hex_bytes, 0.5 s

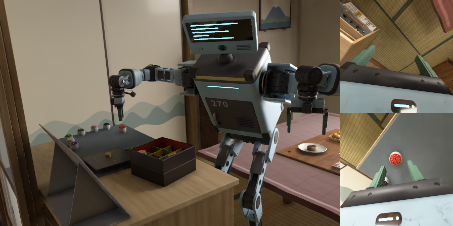R -310 511 1857, 0 100 1, 4 1 -100, 59. L 488 425 1207, 0 100 -1, 93 0 -38, 110. Base. Camera 613, -2 26 97, 100 6 0

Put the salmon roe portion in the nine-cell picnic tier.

8017E9A64800800800775800800800800800800000800800800
